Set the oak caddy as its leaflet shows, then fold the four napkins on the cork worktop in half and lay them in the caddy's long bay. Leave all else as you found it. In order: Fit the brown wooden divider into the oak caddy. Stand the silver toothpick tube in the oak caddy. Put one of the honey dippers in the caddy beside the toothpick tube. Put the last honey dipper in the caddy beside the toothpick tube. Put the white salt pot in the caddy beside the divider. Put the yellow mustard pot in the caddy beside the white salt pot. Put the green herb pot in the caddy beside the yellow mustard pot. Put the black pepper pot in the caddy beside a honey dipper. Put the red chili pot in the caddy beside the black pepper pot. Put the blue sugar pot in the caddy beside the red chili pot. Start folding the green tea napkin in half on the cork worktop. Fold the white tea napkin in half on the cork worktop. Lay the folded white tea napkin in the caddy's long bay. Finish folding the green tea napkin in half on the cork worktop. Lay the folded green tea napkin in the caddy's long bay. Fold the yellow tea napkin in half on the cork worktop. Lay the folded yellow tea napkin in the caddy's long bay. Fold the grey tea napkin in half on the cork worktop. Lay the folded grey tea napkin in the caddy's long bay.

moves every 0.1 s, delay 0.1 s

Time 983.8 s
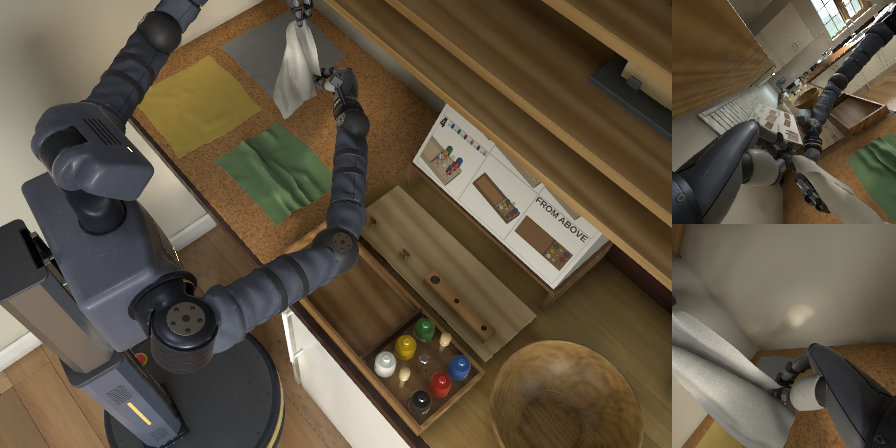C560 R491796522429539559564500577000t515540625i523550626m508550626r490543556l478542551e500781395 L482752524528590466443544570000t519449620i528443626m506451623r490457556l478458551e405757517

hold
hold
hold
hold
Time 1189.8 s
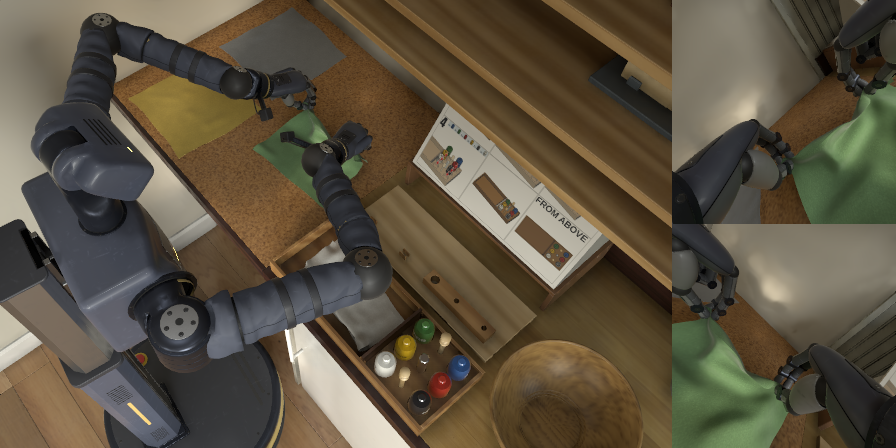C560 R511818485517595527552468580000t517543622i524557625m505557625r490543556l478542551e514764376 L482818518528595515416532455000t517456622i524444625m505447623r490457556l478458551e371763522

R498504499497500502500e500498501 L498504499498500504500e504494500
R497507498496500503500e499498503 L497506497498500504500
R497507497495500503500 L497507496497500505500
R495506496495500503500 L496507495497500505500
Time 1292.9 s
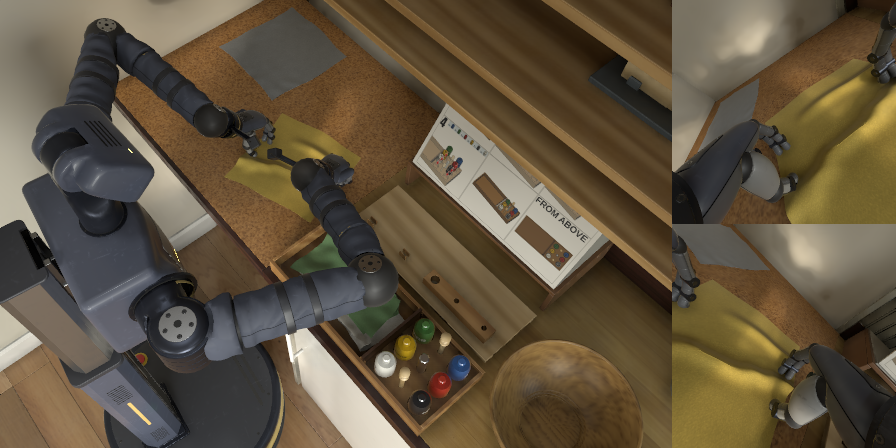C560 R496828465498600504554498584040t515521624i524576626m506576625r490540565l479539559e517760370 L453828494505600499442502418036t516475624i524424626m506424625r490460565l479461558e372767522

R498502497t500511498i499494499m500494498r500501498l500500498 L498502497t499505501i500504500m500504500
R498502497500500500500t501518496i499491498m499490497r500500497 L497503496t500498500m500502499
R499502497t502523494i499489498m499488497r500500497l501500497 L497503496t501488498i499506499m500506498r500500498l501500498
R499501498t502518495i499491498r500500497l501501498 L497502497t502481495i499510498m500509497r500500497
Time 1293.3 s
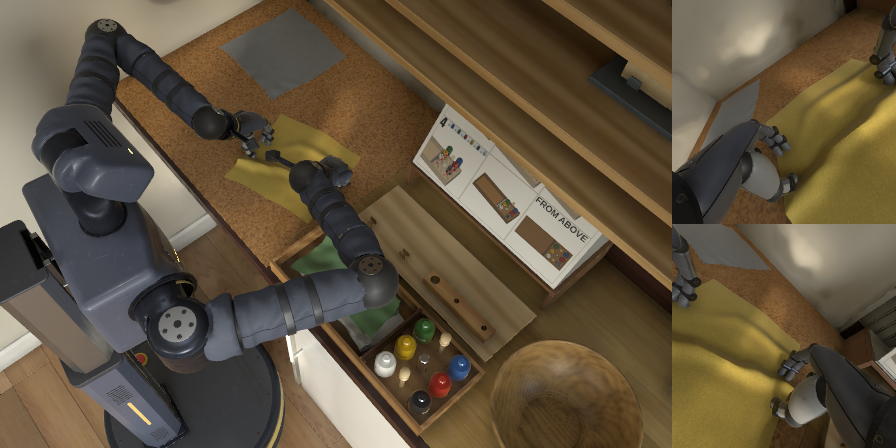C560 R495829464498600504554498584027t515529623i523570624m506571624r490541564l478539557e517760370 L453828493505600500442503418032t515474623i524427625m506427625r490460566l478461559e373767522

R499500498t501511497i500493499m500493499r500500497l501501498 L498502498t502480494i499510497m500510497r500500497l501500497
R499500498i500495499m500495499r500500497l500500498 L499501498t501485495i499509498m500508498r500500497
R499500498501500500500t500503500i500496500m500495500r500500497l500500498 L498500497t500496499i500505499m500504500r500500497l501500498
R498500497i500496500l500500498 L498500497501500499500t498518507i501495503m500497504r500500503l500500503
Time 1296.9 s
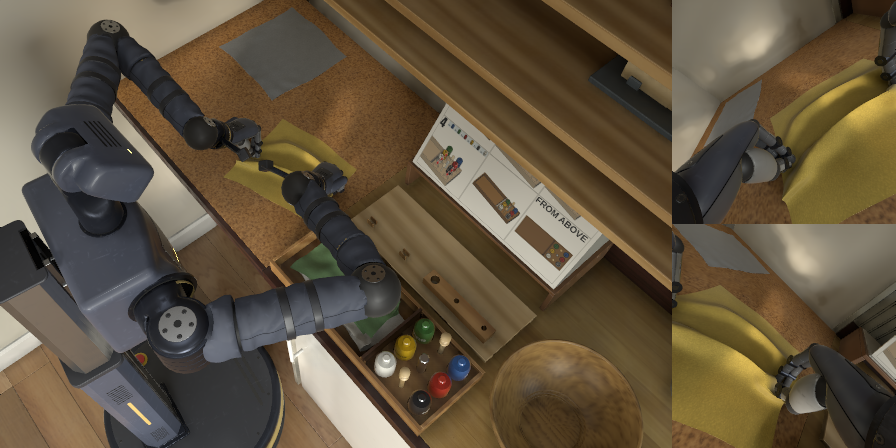C560 R493828460500600508554493584000t518545621i524559625m507558625r490543556l478542551e518762366 L450829489508600503443507418000t515451623i524449626m505454623r490459557l479459552e374768522

R500501499t497498501i499497499m499498499r500497504l501498505 Lt500498498i499504498m501498500
R500500499t497489503i500501500m499502501r500498505l500499505 L501500500t500511501i501492501m501489502r500501507l500501506
R501500500500500500500t497488503i501503500m500504501r500499508l500499504 L501499500t499508501i500498499m501493502r500501505l500501504
R501499500t498485502i501507501m500508501 L501498500t499513502i500492500m501488503
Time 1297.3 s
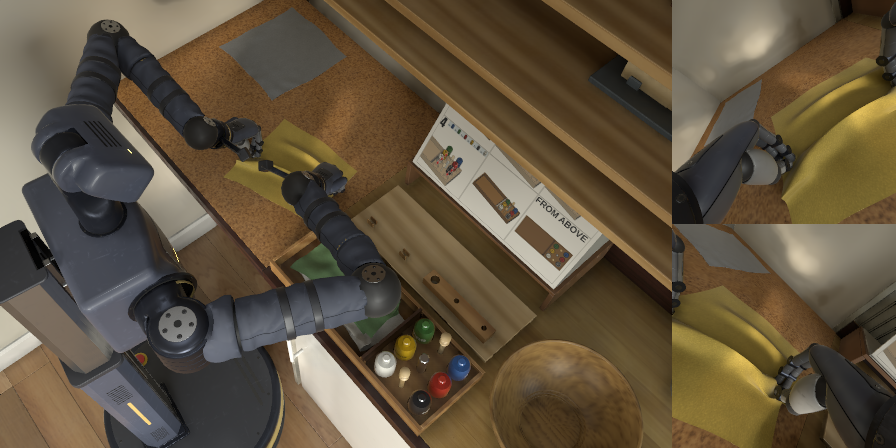C560 R493828460500600508554493584006t516538624i523559625m506559625r490540562l478540556e518761366 L450828489508600503443507418000t517456623i525444626m506449624r490460563l478460557e374768522

R500498500t499491501i500503500m500503500l500500502 L500498501t498508501i499498499m501495502r500500502l500500502
R499497500t499487500i500505500m500505500l500500502 L500496501500501500500t499509500i499494500m500493500r500500502
R500495501t499492500i500502500m500501500 L501494501t500503500i500499500m500498500r500500502
R501491503501500499500t500495500i500505500m500504500 L502491503500501500500t500507500i500494500m500493500l501500501
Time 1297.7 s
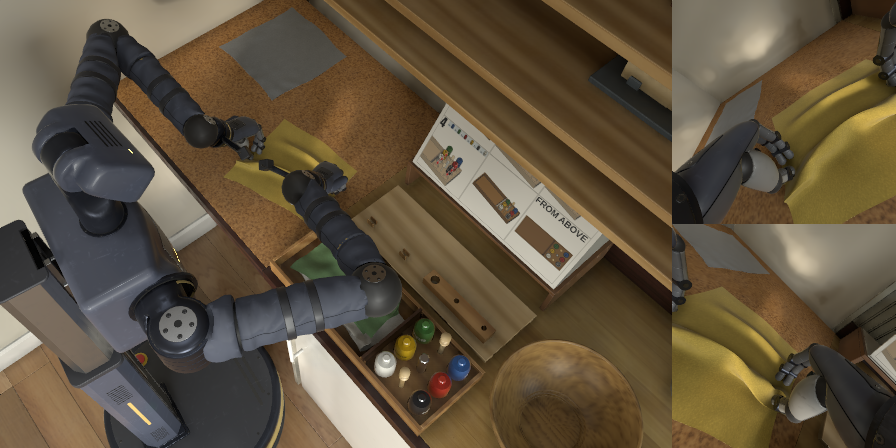C560 R493827460500600508554493584023t515526624i524564625m506565625r490541566l478540558e518761366 L450827489508600503442507419010t515466624i523440625m506441625r490460565l478460558e373767522

R502487504501499499500t501500500m500503500l501500501 L503488506501502500500t500503500i500498500m500497500
R503485506i500503500m500504500 L505485508501503499500t500507500i500493500m500493500
R504485508501500500500i500502500l500499501 L506485509501504499500t500503500i500498500m500497500
R506488512 L510488513501504499500t500505500i500495500m500495500
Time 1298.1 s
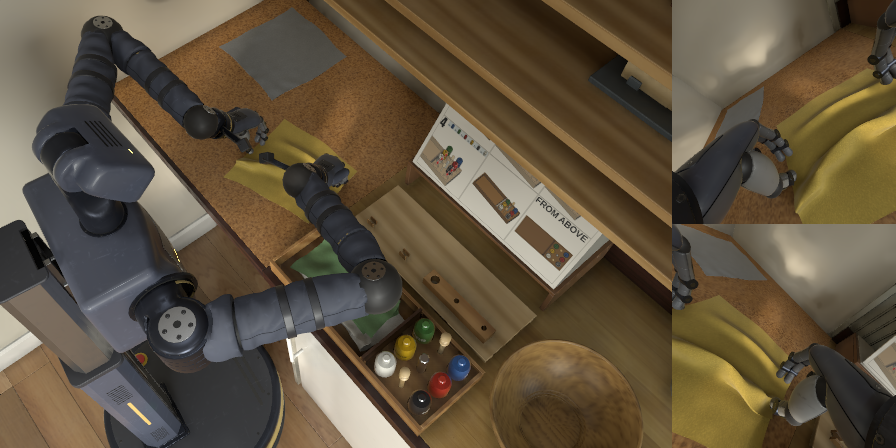C560 R494821463501600509553492584029t515525624i524569625m506569626r490541566l479540559e518757367 L452821492508600504438508422023t515472624i524434625m507434625r490460566l479461559e370764522

R510491516501500499500 L514492517501504499500
R513495520502500499500t500499500 L518496521501504499500
R515499523502501499500l501500500 L521500524501504499500
R515501525502501499500 L522501525501505498500e500498500
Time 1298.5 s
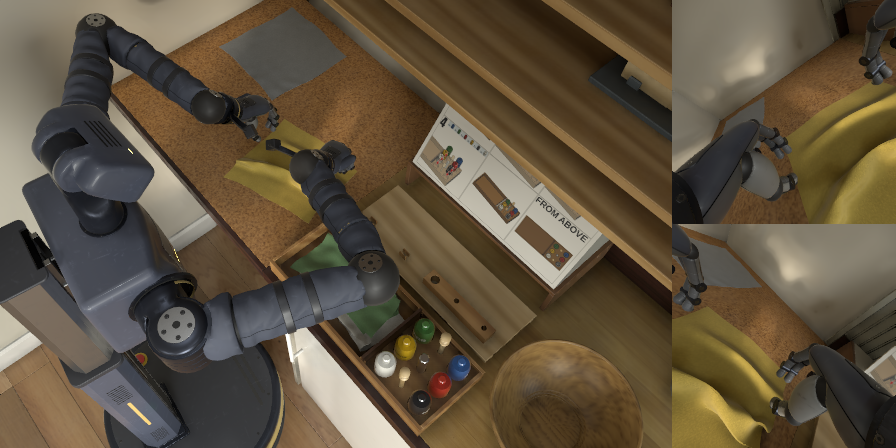C560 R499819470502599511553490584030t515524624i524569625m506569626r490541566l478539560e517756370 L458819500510599505435510425028t515475624i524431625m507431625r490460566l479461559e369763522

R516501525502501499500 L522502525501505498500e503497500
R516502524502501499500 L521502525502504498500
R515503522501501499500 L520503522502504499500
R512506518501501499500 L516506518501503499500
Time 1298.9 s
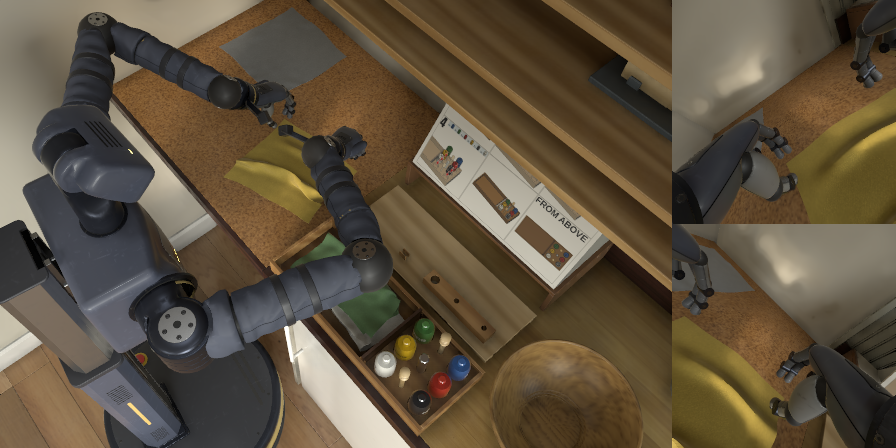C560 R506819481503599513554487583030t515524624i524569625m506569626r490541566l479539560e514758376 L468820510512599506430513430029t515475624i524431625m507431625r490460566l479461559e370763522

R509508513501501499500 L512509514501502499500
R506510508 L508510508
R504510504 L504509503500501499500
R502508501 L502508501
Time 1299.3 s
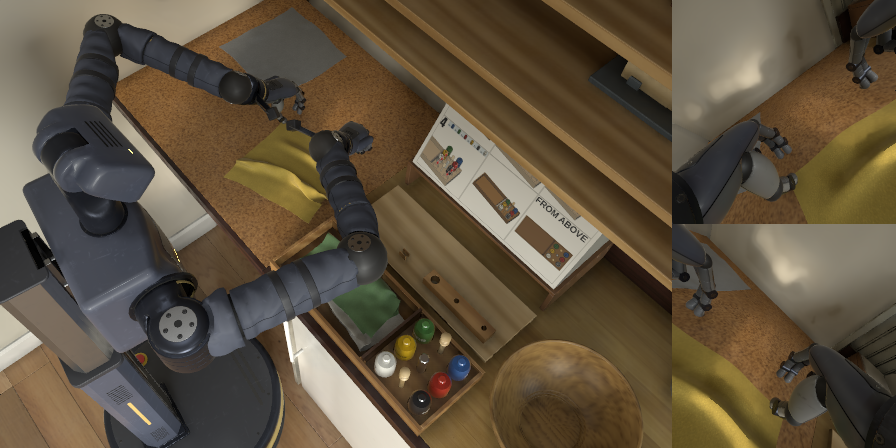C560 R509824486504599514555486582030t515524624i524569625m506569626r490541566l479539560e512762382 L473824516513599506428514432029t515475624i524431625m507431625r490460566l479461559e373765522

R501505500 L501505501
R500503500
R500501500
hold
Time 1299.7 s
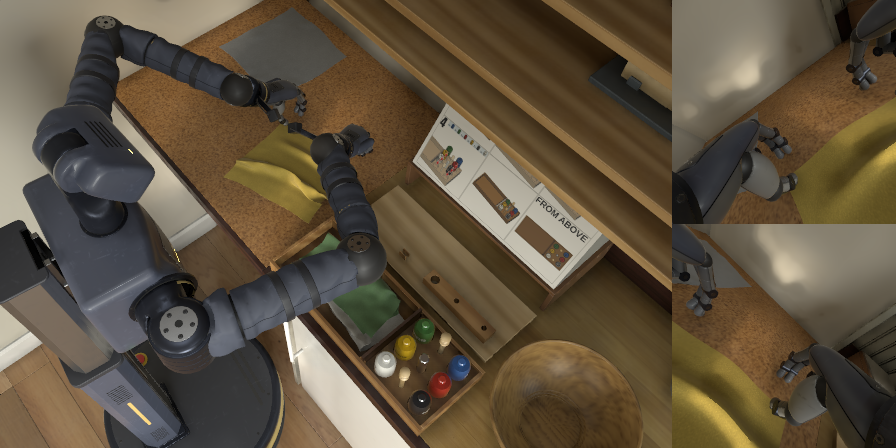C560 R510825486504599514555486582030t515524624i524569625m506569626r490541566l479539560e512763382 L473825516513599506428514432029t515475624i524431625m507431625r490460566l479461559e373765522

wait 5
L500501500
R500501499 L500502500
R500502498 L500503499
R500504497 L500503499
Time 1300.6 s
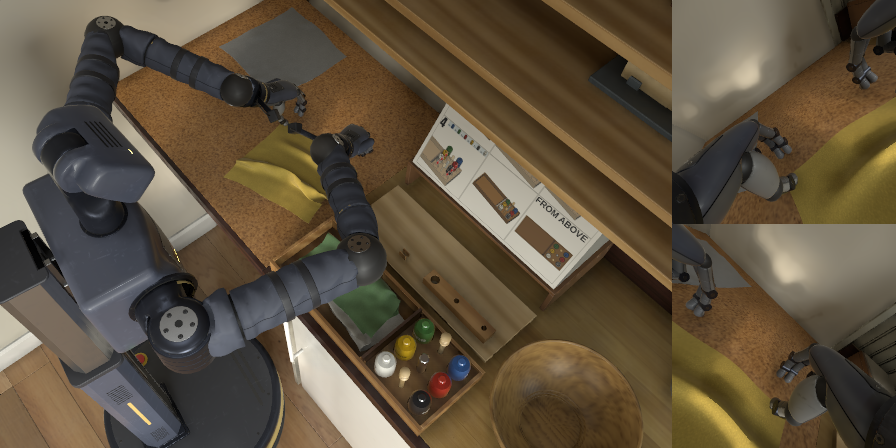C560 R510825486504599514555486582030t515524624i524569625m506569626r490541566l479539560e512763382 L473826516513599506428514432029t515475624i524431625m507431625r490460566l479461559e373765522

R500504497 L500504498
R500505497 L501505498
R501504498 L501504499
R502503499 L501503501
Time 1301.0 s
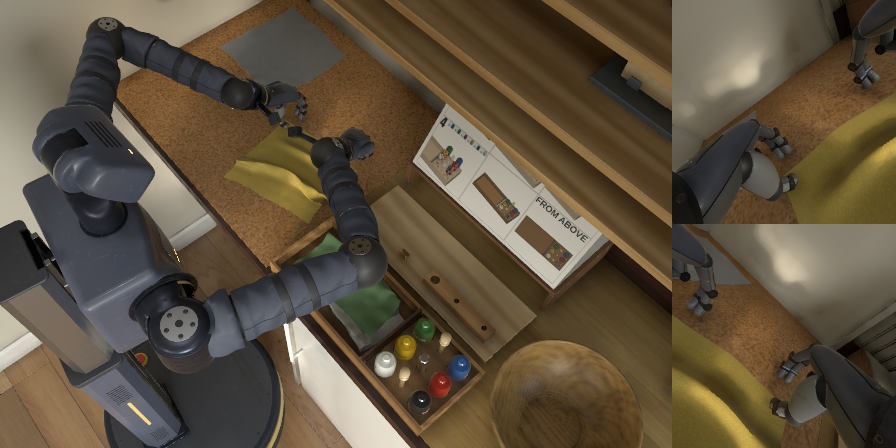C560 R510827485504599514555486582030t515524624i524569625m506569626r490541566l479539560e512764381 L473828515513599506428514432029t514475624i524431625m507431625r490460566l479461559e373766522

R503502502 L503504503
R505502505 L505504505t501500500
R508502508t499501500 L507504508
R510502510 L509504510t502497500
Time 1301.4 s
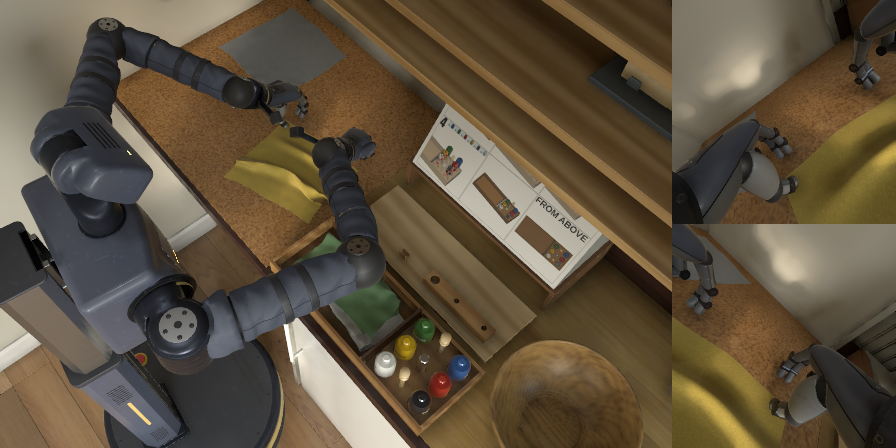C560 R511827485504599514555486582032t516523624i524569625m506569626r490541566l479539560e512764381 L474827516513599506428514432033t514480625i524431625m507431625r490460566l479461559e374766522

R511502511 L510505512t502493500e507498500
R512502511t499502500 L511505513t502491499
R512502512 L511505513t502488499
R512502512t499503500 L510505512t501488498
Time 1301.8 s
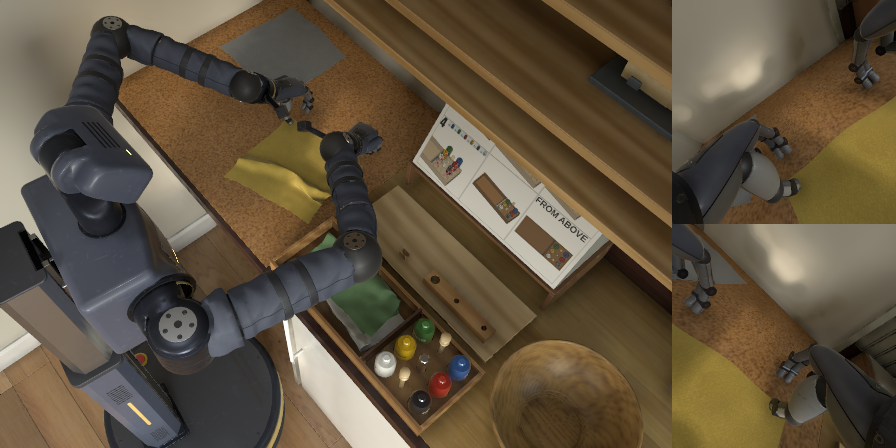C560 R515827490504599514555486582031t515523625i524569625m506569626r490541566l479539560e510764384 L478827520513599506428513432036t515482625i524431625m507431625r490460566l479461559e377765522

R512502512 L510505513t501488498
R511502511 L510505513t500490498
R512502511t500504499 L510504512t500491499
R512502512 L510503512
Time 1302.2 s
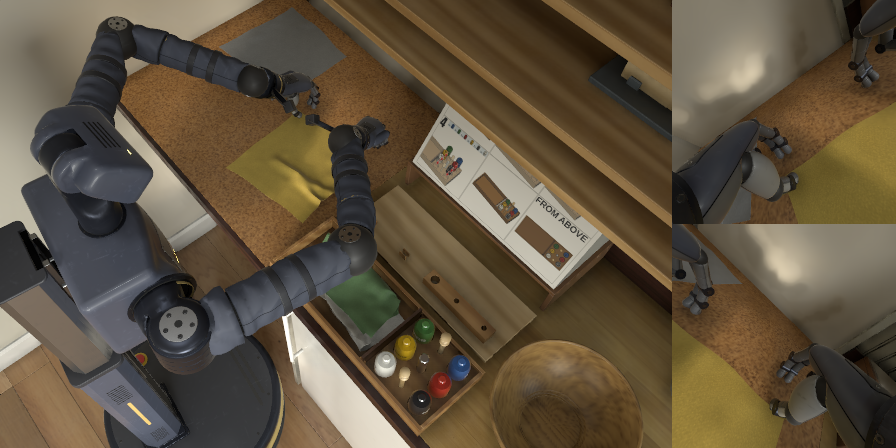C560 R520827494504599513555487582031t515523625i524569625m506569626r490541566l479539560e508765389 L482828525513599506428513432027t516473624i524431625m507431625r490460566l479461559e380766522

R511502512 L510503512t500495499
R511501511 L510503511t499498500
R511501511 L510503511t499499500
R510501511t500501500 L510502511t499500500
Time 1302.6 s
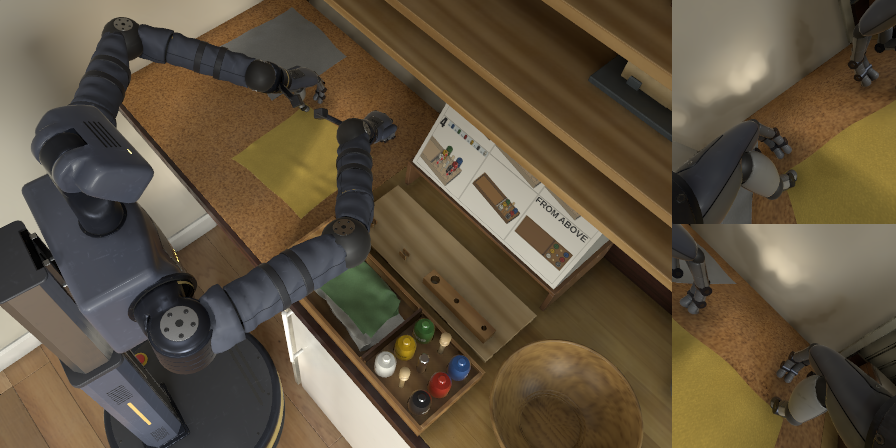C560 R525828499504599514555486582028t515526624i524569625m506569626r490541566l479539560e505767394 L486828529513599506428514432026t516473624i524431625m507431625r490460566l479461559e383766521

R509500509t500499500 L508503511t499499500
R508499508t500498500 L507502509
R505497506e496505504 L504500506t499498499
R503496504e498505501 L503498504e502496499
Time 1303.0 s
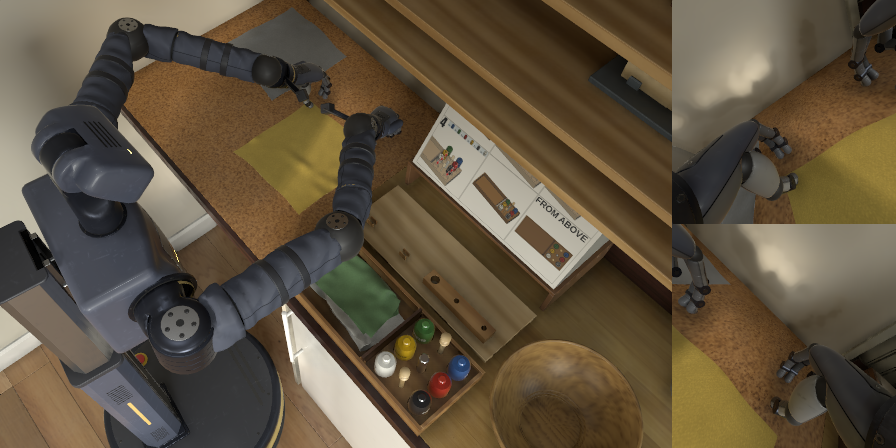C560 R528827502504599514555486582030t515525624i524569625m506569626r490541566l479539560e502769397 L489828532513599506428513432028t515474624i524431625m507431625r490460566l479461559e386766521

R502494501e500503499 L502494502
R500491500e501500499 L501491500t500501500
R500491499 L499491499t500503501
R500491500 L499491500
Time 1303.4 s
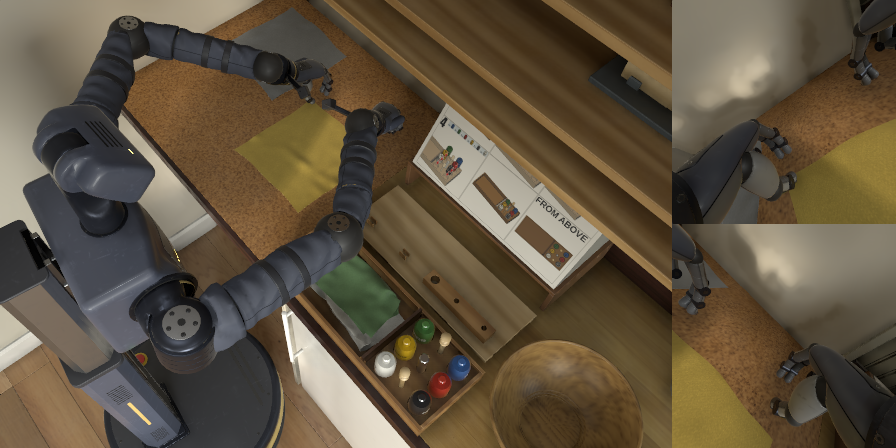C560 R528824503504599514555486582030t515524624i524569625m506569626r490541566l479539560e502769397 L489825533513599506428514432027t515474624i524431625m507431625r490460566l479461559e385765521

R500494500 L500494500
L501497500
R500499500
hold
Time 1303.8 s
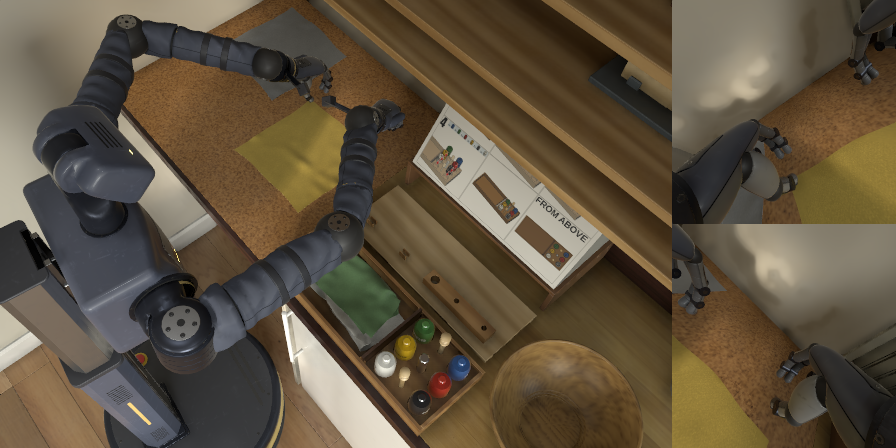C560 R528823503504599514555486582030t515524624i524569625m506569626r490541566l479539560e502768396 L489823533513599506428514432029t514476625i524431625m507431625r490460566l479461559e385764521

hold
R497499497t500499500 L497500498t501501500i500499500m500499500
R494500494500501500500i500501500m500501500 L495500495500501501500i500498500m500498500
R490500488499502500500 L491499491499502501500
R485500484498503501500t500498500i500502500m500502500 L488499487499502502500t500502500i500498500m500498500e491495501
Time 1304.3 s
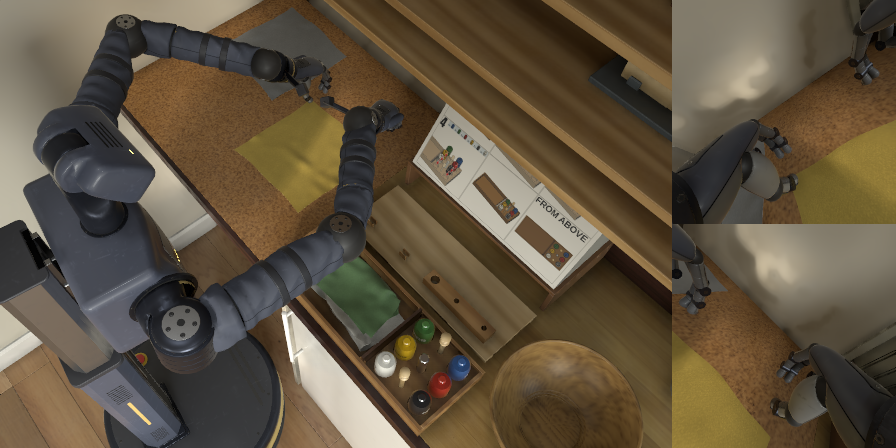C560 R526823501504599514556486582031t515524624i524570625m506570626r490541566l479539560e505767394 L488823532513599506427513433031t515476625i524430625m507430625r490460566l479461559e383764522

R480500480498503501500 L484500485499502502500e488495501
R477500478498503501500t500497501i500503500m500503500 L483500482499503502500t500503500i500498500m500498500
R477500476497503502500i500502500 L482501482498504503500
R477500476497503502500t501498500i500502500m500502500 L482500482498504503500t500503500i500498500m500497500
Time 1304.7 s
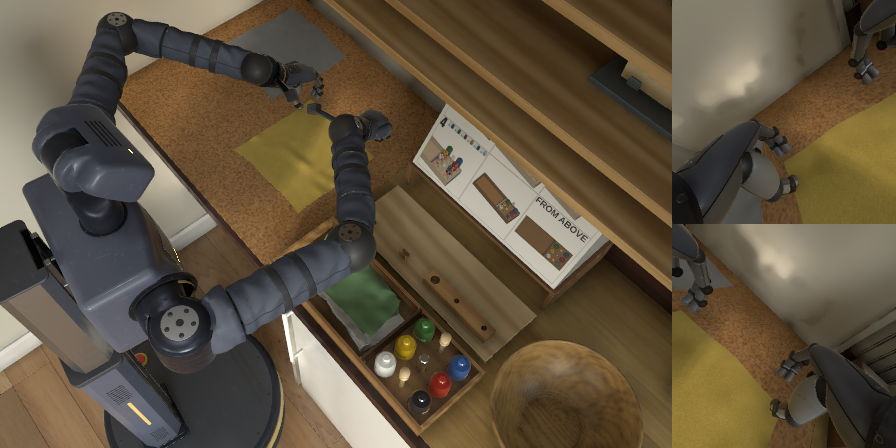C560 R518822492504599511560489580036t514521625i524572625m506572626r490541566l479539560e509764387 L481823525510599504424510436036t515479625i524428625m507428625r490460566l479461559e378763522

R477500477497503502500 L481500482498503502500m500498500
R476500477497503502500t500498500i500502500m500502500 L482500481499503502500t500502500i500498500m500498500
R476500477497504502500t500498500i500502500e505501490 L482500481499503503500i500498500
R477501477497504502500t500497500i500503500m500502500e504502492 L482500482498503503500t500502500i500498500m500498500
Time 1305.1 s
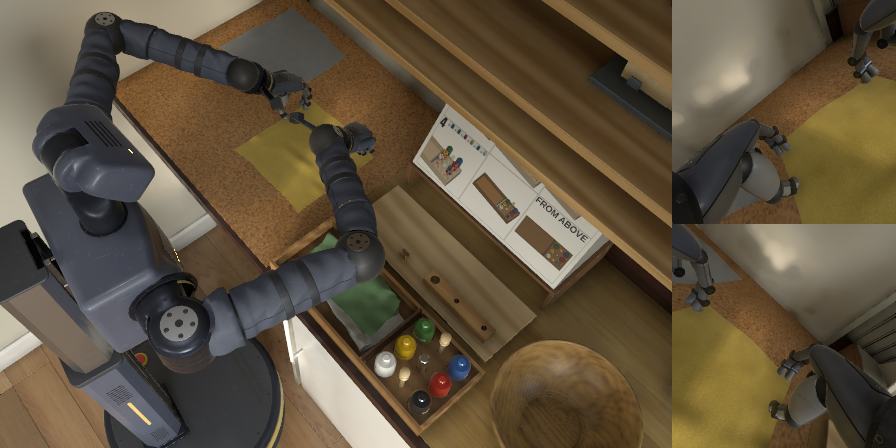C560 R508822482502600507564493577040t515519625i524574626m506575626r490541566l479539560e512763381 L473823517507600502421506439041t515481624i524426625m507425625r490460566l479461559e372763522

R480502480t500498500e503499494 L484501484498503502500i500498500
R484502483498502501500i500501500 L487502487499503502500i500499500
R488504488 L491504491
R493506493499501501500 L495505495499501501500
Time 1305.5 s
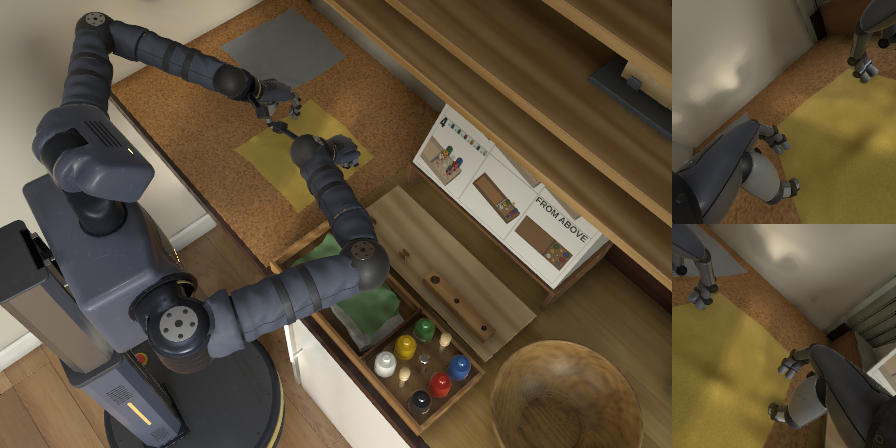C560 R500823474500600504567497574044t515517625i524577626m506576626r490541566l479539560e513763379 L467824510504600500418503443044t515482624i524424625m507424625r490460566l479461559e368763522

R497506497 L498506498
R499505500 L500506499
R500504500 L500504500
R500503500 L500502500
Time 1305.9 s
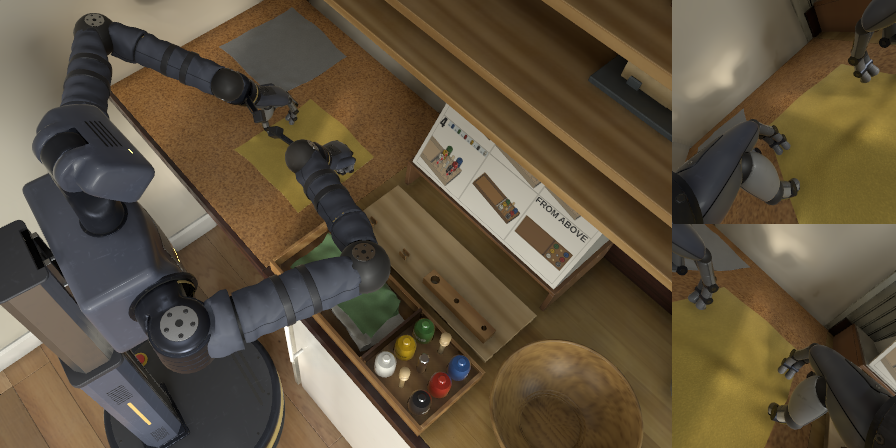C560 R498825473500600504567497574044t515517625i524577626m506576626r490541566l479539560e513763378 L466826509503600499418502443044t515483624i524424625m507424625r490460566l479461559e368763522

hold
hold
hold
L500501500
R500501500
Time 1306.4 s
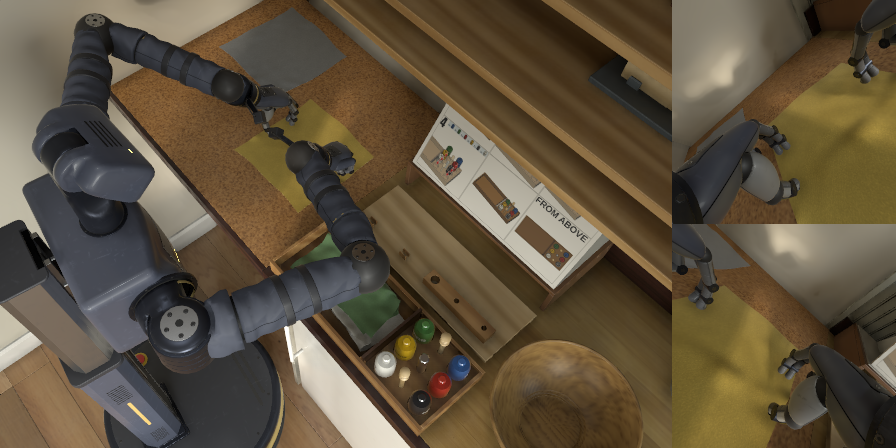C560 R498826473500600504567497574044t515517625i524577626m506576626r490541566l479539560e513764379 L466826510503600499418502443044t515483624i524424625m507424625r490460566l479461559e368763522

R500503500 L500502500
R500504500 L500503499
R500504500 L500504499
R500503500 L500504500
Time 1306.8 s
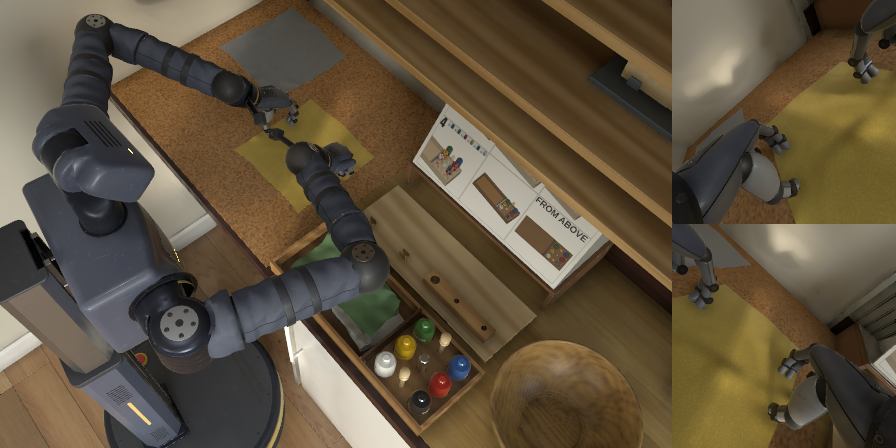C560 R498827473500600504567497574044t515517625i524577626m506576626r490541566l479539560e513765379 L466828509503600499418502443044t515483624i524424625m507424625r490460566l479461559e368764522

R499503500 L500504500
R500503500 L500504500
R500503500
R500504500 L500505501
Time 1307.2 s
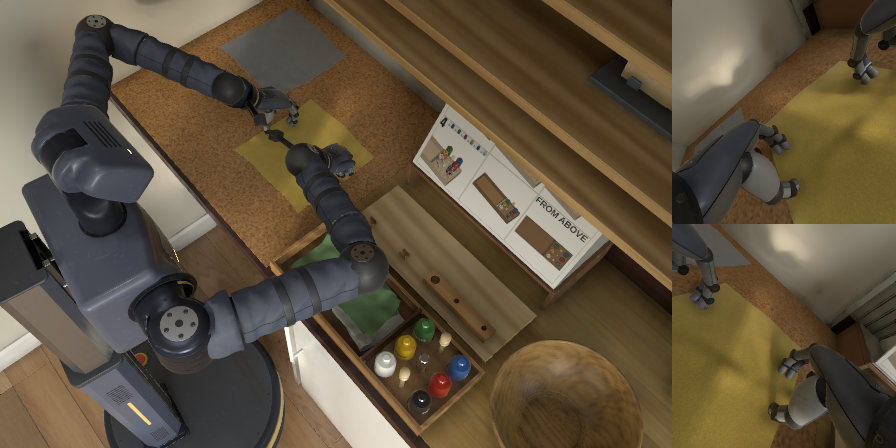C560 R498828473500600504567497574044t515517624i524577626m506576626r490541566l479539560e513765379 L466828509503600499418502443044t514483624i524424625m507424625r490460566l479461559e368764522

hold
Lt501500500
Rt501499500
hold
Rt501500500i500499500 Li500501500m500501500
Lt501499500
Rm500499500 Lt501498500i500502500m500502500
Rt501507500i500497500m500496499r500500499l500500499 Lt501492499i500504499m500504499
Rt501514498i499493499m500493498r500500497l500500498 Lt502484498i499508499m499508498r500500497l500500498
Rt502523495i499489498m500489497l501500497 L500505501501500500500t503474495i499512498m499512497
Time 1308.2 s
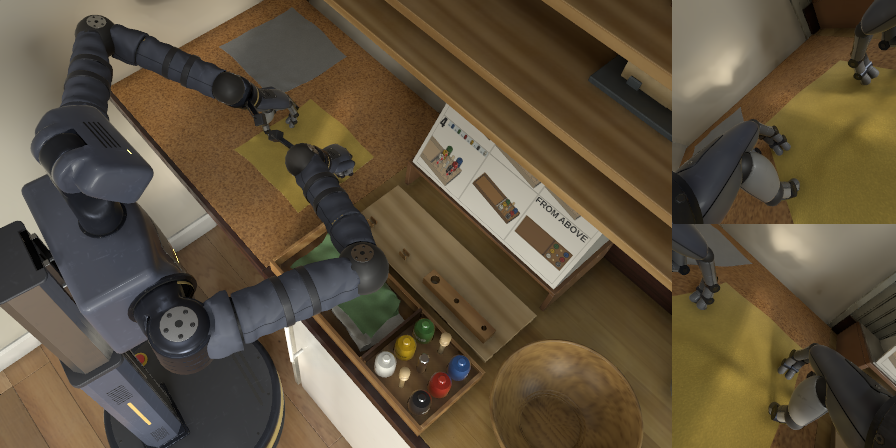C560 R498828472499600504567498574040t514519624i524574626m506574625r490541566l479539559e513765379 L466828509503600498418502443040t514482624i524427625m507427625r490460566l479461559e368764522

Ri499491498m500491498r500500497 Lt503471492i499512497m499512496r500500497l500500497
Rt500493502i501502501m500503502r500500502l500500502 L502504502t502477494i499509498m500509498r500500497
Rt499486504m500505503r500500502l500500502 Lt498516504i501493502m501493503r500500502l500500502
Ri501507502m500506502 Lt498525507i501489503r500500502l500501503
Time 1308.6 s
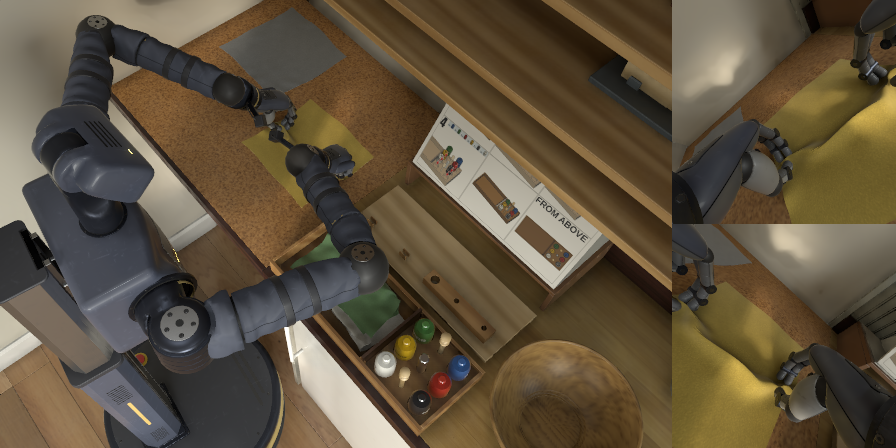C560 R498829473500600504567497574018t516534622i523566624m506566624r490540564l479539558e513765379 L466829510503600499418502443000t517455618i523439623m506440621r490460562l479460556e369765522

R500502499t499491502i500501501m500502501r500500501l500500501 Lt498520505i502488503m500493503
Rt499492502m500501501 L499503500500500500500t499512503i501493502m500496502r500500502
Rt499492502i500498500 Lt499511502i500499501l500500501
R500503499500500499500t499492501 Lt499511502i500501500
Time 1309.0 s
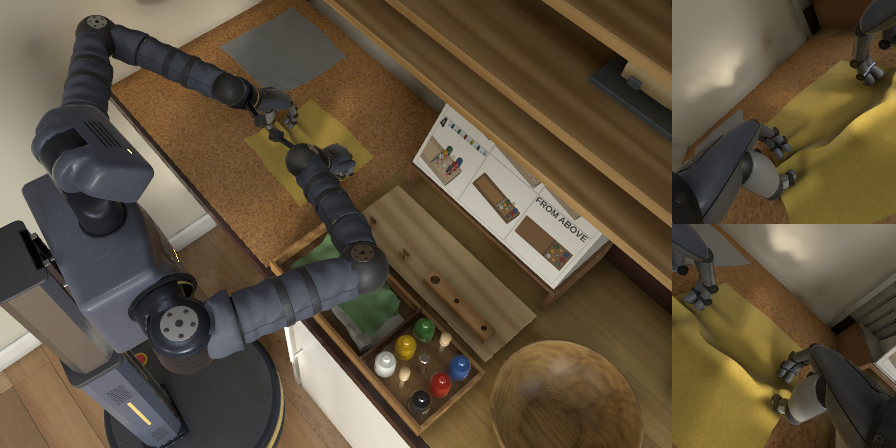C560 R498828473500600504567497574027t516528624i524570626m506569626r490540566l479539559e513765379 L466828510504600500418503443026t515471624i524427626m506432625r491460565l479461559e368764522

Rt499491501m500500499 Lt499512502i500503499m500498501
Rt498491501m500499499 Lt499512502i500503499
Lt499513502
Rt498494501i500499500m500501500 Lt500507501m501500500
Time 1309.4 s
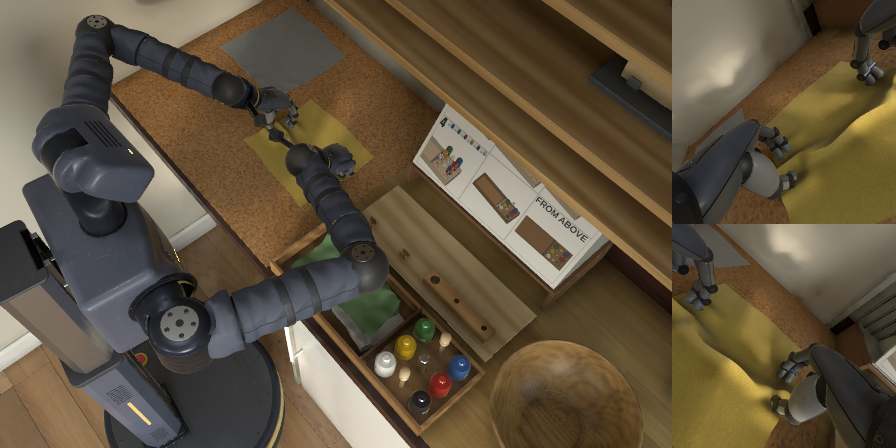C560 R499828473500600505567496574027t516527624i524569626m506569625r490540566l479539560e513765379 L466828510504600500418503443026t515472624i524431625m506431626r490460566l478461560e368764522

Rt499502500i500496499m500499500l500500499 Lt500499500i499502500m500503499l500500499
Rt499499501i500498500l501500500 Lt501493498i499504499m500505498r500500498l501499498
Rt500502500i500497500m500498500l500500499 Lt501490498i499505499m499506498r500500497l501499497
Rt499499500i500499500m500498500l500500501 Lt501489497i500505498m500506498
Rt500501500i500498500l500501500 L501503501t501485496i499507499m500506498r500500497l500500498
